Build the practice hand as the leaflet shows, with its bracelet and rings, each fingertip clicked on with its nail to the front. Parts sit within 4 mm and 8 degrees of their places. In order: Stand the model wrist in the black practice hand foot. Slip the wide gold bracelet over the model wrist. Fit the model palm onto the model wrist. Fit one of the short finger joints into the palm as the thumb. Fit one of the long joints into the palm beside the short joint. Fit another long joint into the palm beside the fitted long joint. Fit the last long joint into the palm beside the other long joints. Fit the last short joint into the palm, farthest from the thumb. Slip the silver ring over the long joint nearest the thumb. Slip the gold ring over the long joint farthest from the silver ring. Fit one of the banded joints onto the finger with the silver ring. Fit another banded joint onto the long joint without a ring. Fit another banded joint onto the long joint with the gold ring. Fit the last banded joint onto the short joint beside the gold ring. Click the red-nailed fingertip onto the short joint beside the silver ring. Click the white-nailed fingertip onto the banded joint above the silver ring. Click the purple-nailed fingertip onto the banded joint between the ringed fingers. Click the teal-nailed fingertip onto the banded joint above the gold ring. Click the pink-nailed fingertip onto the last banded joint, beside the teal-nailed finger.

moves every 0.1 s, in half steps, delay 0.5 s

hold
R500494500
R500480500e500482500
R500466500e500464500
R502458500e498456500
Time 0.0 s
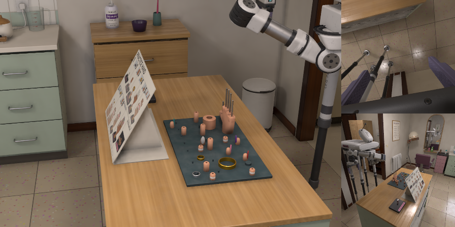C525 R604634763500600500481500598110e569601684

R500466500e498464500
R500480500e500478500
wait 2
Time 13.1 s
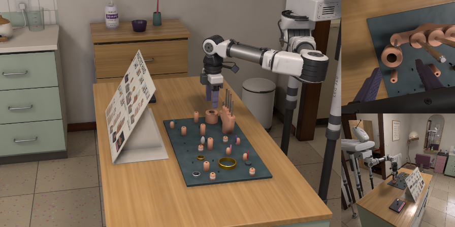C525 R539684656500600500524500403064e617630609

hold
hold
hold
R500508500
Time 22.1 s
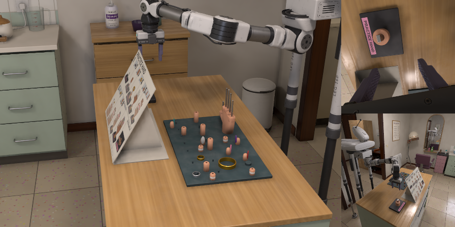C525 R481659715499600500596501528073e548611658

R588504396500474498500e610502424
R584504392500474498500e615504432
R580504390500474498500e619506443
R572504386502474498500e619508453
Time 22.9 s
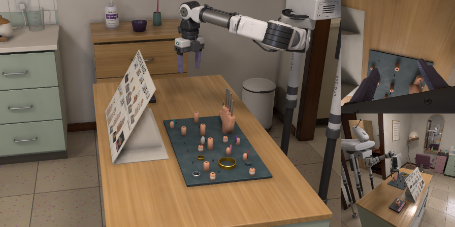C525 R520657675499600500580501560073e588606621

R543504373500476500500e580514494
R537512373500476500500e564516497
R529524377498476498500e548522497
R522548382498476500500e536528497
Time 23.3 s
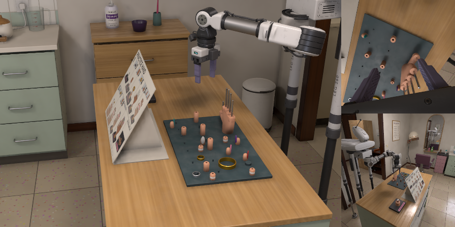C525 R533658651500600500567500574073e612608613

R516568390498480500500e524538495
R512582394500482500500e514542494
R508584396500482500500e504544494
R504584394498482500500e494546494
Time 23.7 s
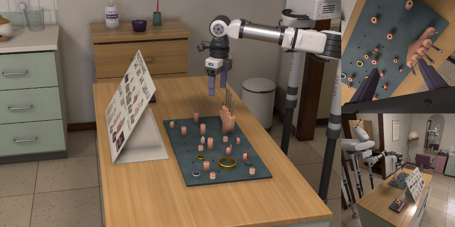C525 R542659624500600501553500585073e629611611

R502584398498482500500e488542496
R500580410498484500500
R498570426498488502500
R495550454498492502500
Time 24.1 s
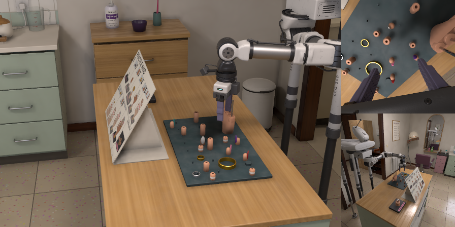C525 R546673601500600501540499592073e635619610

R496534480
R496518496
R496510498
hold
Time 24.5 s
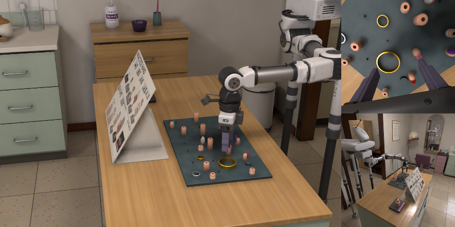C525 R547690581500600501529499596073e633628609

hold
hold
R500512500
R502524500
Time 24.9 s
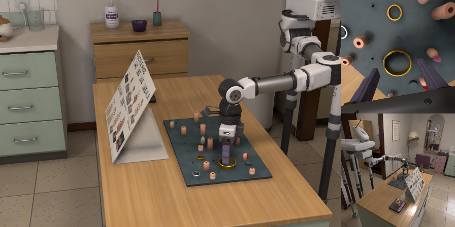C525 R546696577500600500526500597073e631633609

R502530500
R500528500500500500460e498504500
R500520500500500500460e498500500
R500508500500500500460e498504500
R500502500e498506500
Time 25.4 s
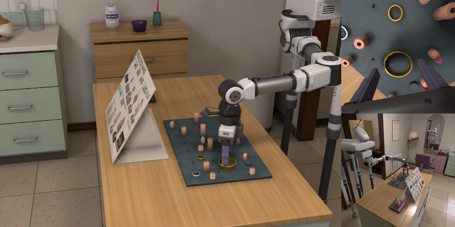C525 R546698577500600500526500596073e631634609

R500500500500500500460e500502500
R500500500500500500490e500500500
R500500500500500500490e502496500
R500500500500500500490e500498500
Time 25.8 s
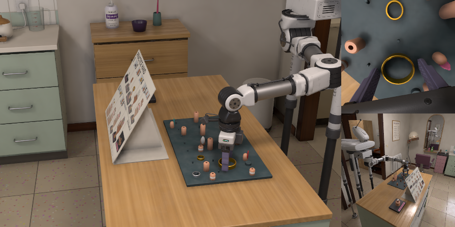C525 R546703577500600500526500596073e630635609

hold
hold
hold
hold
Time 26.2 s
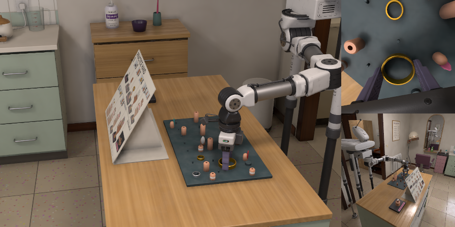C525 R546703577500600500526500596058e630636609

R500488500
R500472504
R500450516500502500500
R501438532500504500500
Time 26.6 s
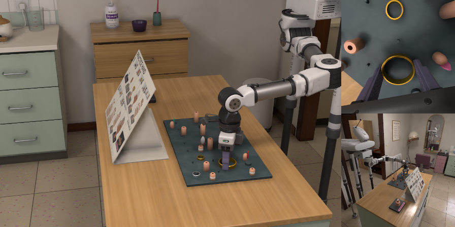C525 R546703577500600500526500596058e630635609

R501440542500508500500e512466500
R501448548500510500500e512466502
R499444566500512500500e512466502
R498434586502514498500e514466504
R494416598502516500500e504456504
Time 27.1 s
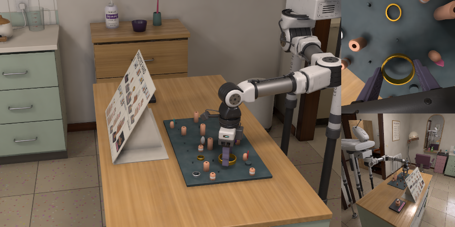C525 R546698578500600500527500596058e631633609

R494416602500518500500e502454506
R490414604500518500500e490454506
R486420606502518498500e480456506
R482434600502518498500e472466503
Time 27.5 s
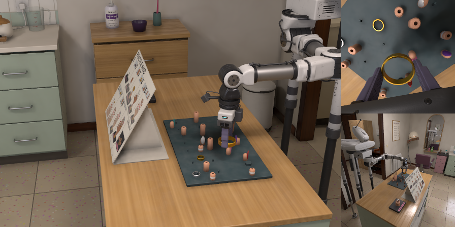C525 R546684591499600499534501594058e635624610

R480452596502520500500e466472503
R474470601502520500500e456478503
R468484613500522500500e442484503
R459494623500524500500e424488504
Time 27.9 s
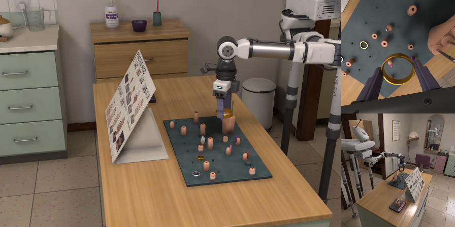C525 R544666612499600499546501589058e634615611

R453498625500526500500e410488510
R447500625502526500500e400488516
R441500623502526500500e391492524
R435498619502526500500e385490534
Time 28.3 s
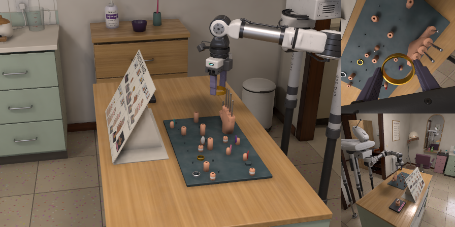C525 R541658630500600500556500583058e628610611

R430500615500526500500e381490545
R424498612500526502500e381494555
R418498610500526502500e383500564
R412498604500526500500e388502572
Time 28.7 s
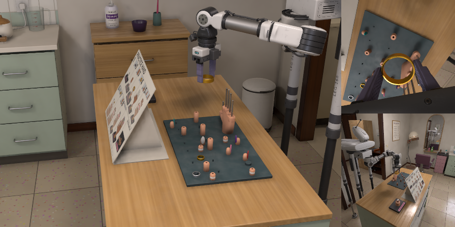C525 R531657656500600499570500571058e610608613

R408500600500524500500e394500582
R404500596502524502500e402506588
R400500592502524502500e408512594
R398512586500524502500e414520600
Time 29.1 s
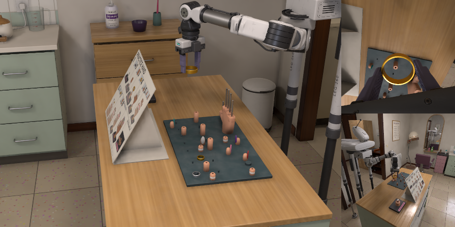C525 R517657680500600500582500557058e585606622

R396530580500524502500e422526604
R398552572500522502500e432538603
R407568562500520502500e444546597
R427582544500514502500e458550577
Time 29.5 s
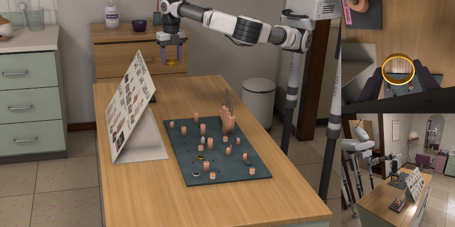C525 R498657701501600500591499541058e563606639

R447582529500508502500e475546553
R468564513500504502500
R482540506500504502500
R492520500
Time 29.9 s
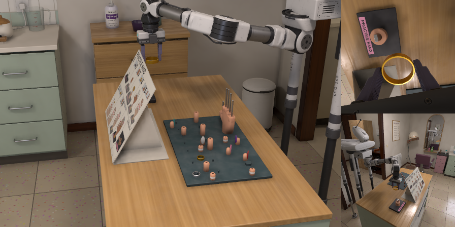C525 R477662718501600500597499525058e546612661

hold
R498504498
hold
hold
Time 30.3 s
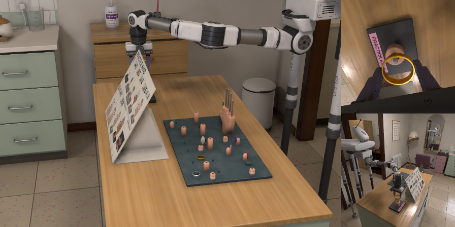C525 R466677726501600500598499518058e539621675

hold
R500510500
R500522500
R500536500
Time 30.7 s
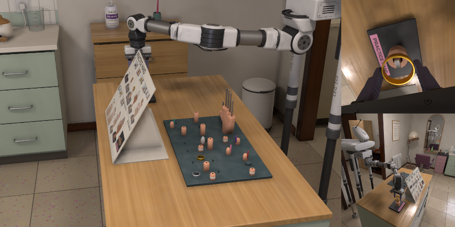C525 R465680726500600500599500517058e539622675

R500542500
R500538500
R500528500
R500520500
R500514500
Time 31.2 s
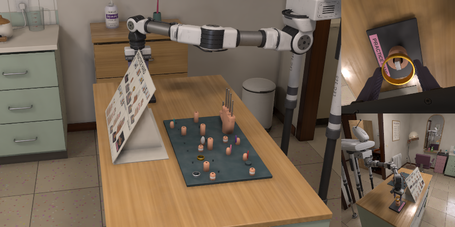C525 R464682726500600500599500517058e539624675

R500508500
Re502496498
hold
hold
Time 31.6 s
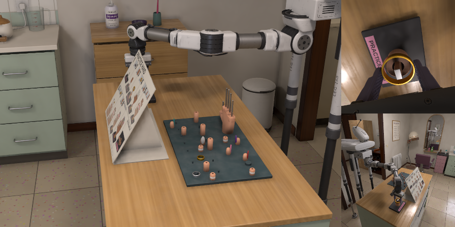C525 R464690726500600500599500517058e539628675

R500508500
R500518500
R500532500
R500540500
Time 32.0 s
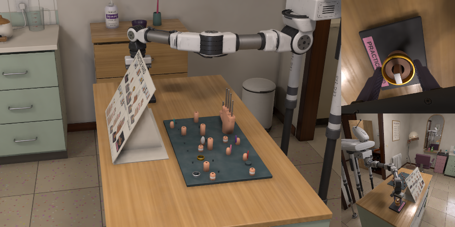C525 R465692726500600500599500517058e539628675

R500536500
R500524500500500500511
R500512500
R500506500
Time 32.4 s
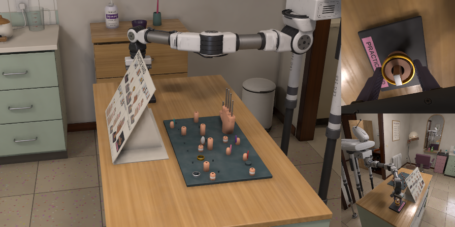C525 R464694726500600500599500517058e538630675

hold
hold
hold
R500500500
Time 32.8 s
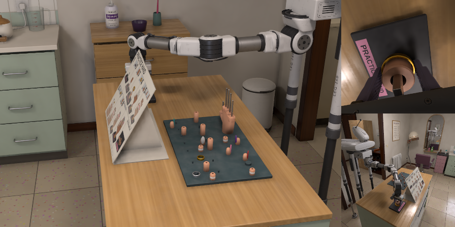C525 R464700726500600500599500517058e538633675

hold
hold
R500488500e500486498
R500472500
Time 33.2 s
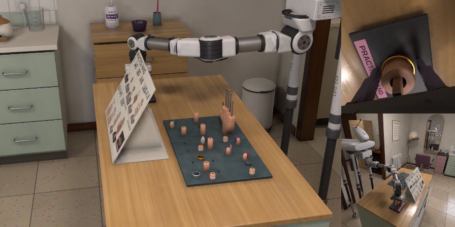C525 R464701726500600500599500517069e538634675

R500444500
R502420500500500500460
R504402496500500500460e506448492
R510394488500500500460e510442484
R523390476e519440468
R539392463e527442451
R557410443500500500467e540450425
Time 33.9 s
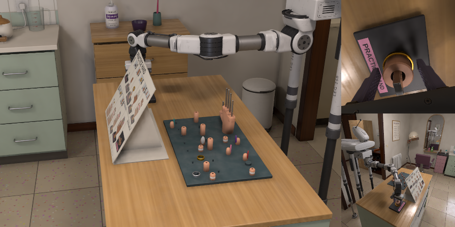C525 R464693726500600500599500517069e539628675

R574430428e552456407
R584452416e562470397
R590468412e570480397
R594484410e578488400
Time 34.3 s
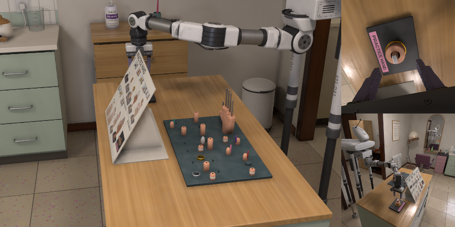C525 R467674724500600500599500517059e541619671

R596494408e588490404
R596498406e594496410
R594498406e598502418
R594498408e604506424
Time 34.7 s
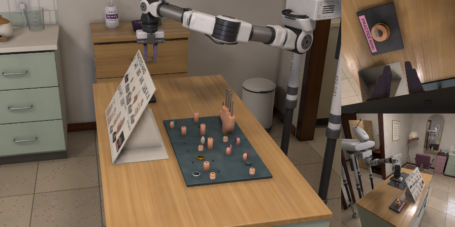C525 R481658710499600500599501517026e551609653

R596500408e609508432
R596500408e613510440
R594500408e619512449
R594498408e623516457
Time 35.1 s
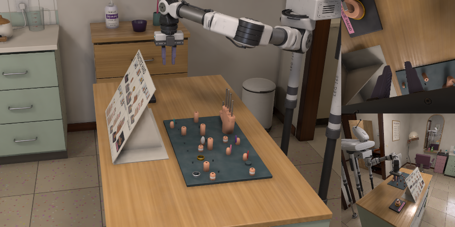C525 R500656691499600500599501517026e569607633

R594498408e625518467
R594498408e625520477
R590500412e628504489
R580504424e616488502
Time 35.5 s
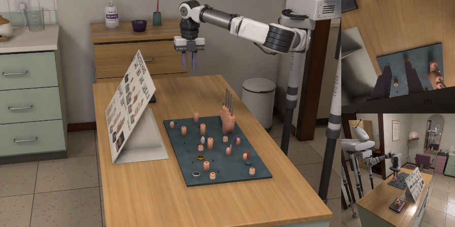C525 R520655673499600500599501517026e592609619

R563510439e592494506
R537516465e552506503
R516518484
R504514494
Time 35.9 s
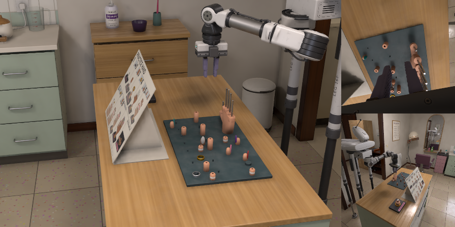C525 R539655654499600500599501517026e618612611

R502508496
hold
hold
hold
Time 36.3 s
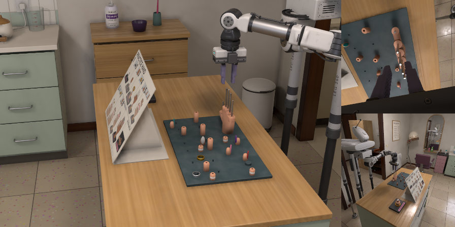C525 R552657641499600500599501517026e637612612

R500510502
R500524502
R500540500
R500548500
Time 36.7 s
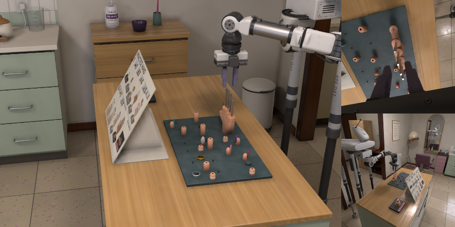C525 R553659640499600500599501517026e638613612

R500554500e502518498
R500552500e502518498
R500542500
R500530500500500500474
R500518500
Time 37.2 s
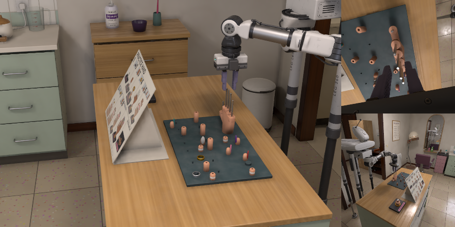C525 R553663640500600500599500517026e638616611

R500508500
hold
hold
hold
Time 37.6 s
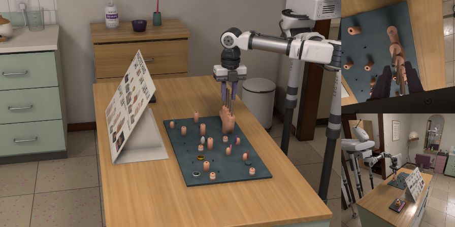C525 R553673640500600500599500517026e638620610

hold
R500488500
R500476500
R498460502
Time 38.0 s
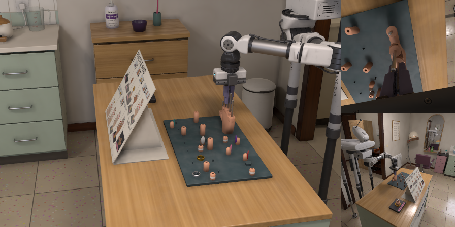C525 R553676640500600500599500517006e638621610

R492452508
R475454525e464468501
R455462545e436466501
R433470567e408466502
R418474580e384470510
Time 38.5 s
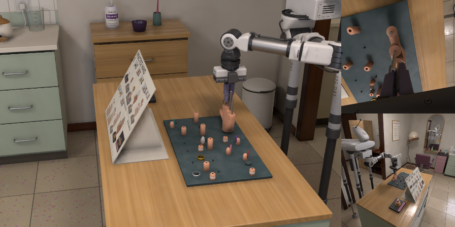C525 R553673640500600500599500517006e638620610

R412478588e376472517
R410482588e375474527
R412486590e377480535
R412486590e381484543
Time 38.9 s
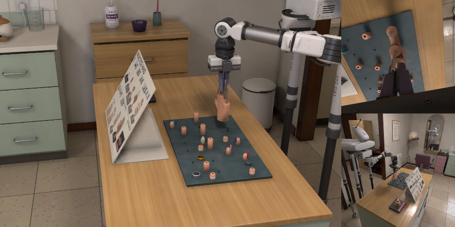C525 R546664647500600500599500517006e631615611

R410486590e385486552
R410486588e389486562
R410484588e394486570
R410486590e400492576
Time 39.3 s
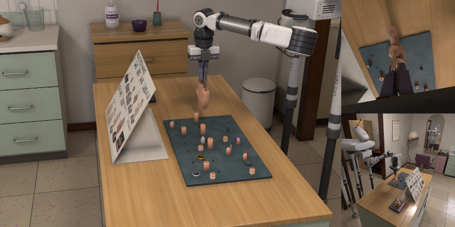C525 R528660665500600500599500517006e606609614

R410486590e404496582
R410486588e410500588
R410484588e418500594
R410486588e424502602
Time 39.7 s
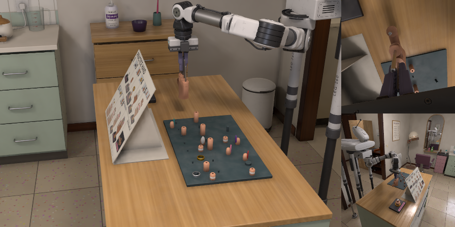C525 R510657684500600500599500517006e581606625

R410486588e430504611
R412490586e435508619
R420494576e448512613
R435498563e462510601
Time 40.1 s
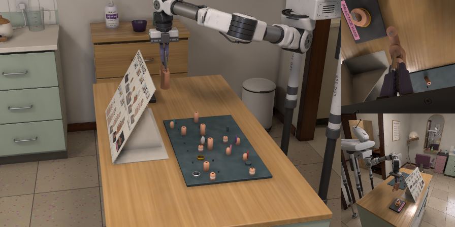C525 R491655702501600500599500517006e561604642

R455500541
R473502523
R486500510
hold
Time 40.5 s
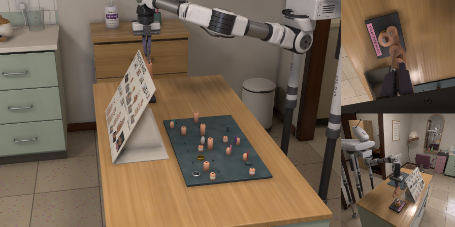C525 R473652721501600500599499517006e546606665

R498498500
hold
hold
R500506500
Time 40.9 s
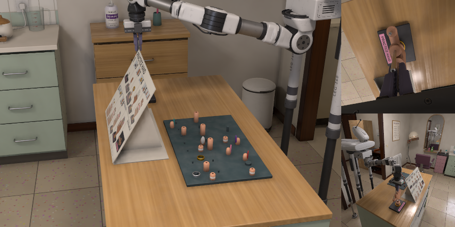C525 R464652729500600500599500517006e540608682

R500512500
R500516500
R500516500
R500516500
R500514498
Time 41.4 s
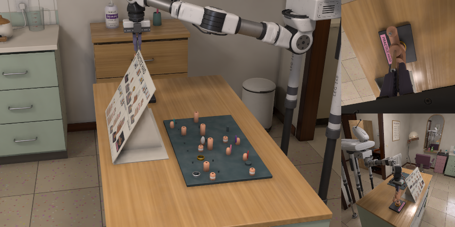C525 R464652729500600500599500517006e540608682

hold
R500502500
hold
hold
